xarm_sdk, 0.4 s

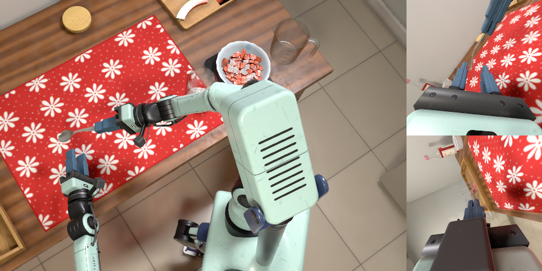R 405 -256 206, 86 31 -41, -43 -1 -90, 2. L 453 -162 186, 37 -90 -24, -60 -4 -80, 32. Camera 128 215 1658, -1 -33 -94, -98 -19 8
right.set_servo_cartesian([405.3, -256.2, 206.2, -114.3, 6.8, -73.4])
right.set_gripper_position(18)
left.set_servo_cartesian([453.1, -161.5, 186.3, -106.5, -33.5, -148.1])
left.set_gripper_position(293)

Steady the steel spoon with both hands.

right.set_servo_cartesian([356.1, -323.3, 245.5, -120.4, 6.6, -78.5])
right.set_gripper_position(2)
left.set_servo_cartesian([432.1, -116.7, 189.0, -125.3, -27.7, -127.9])
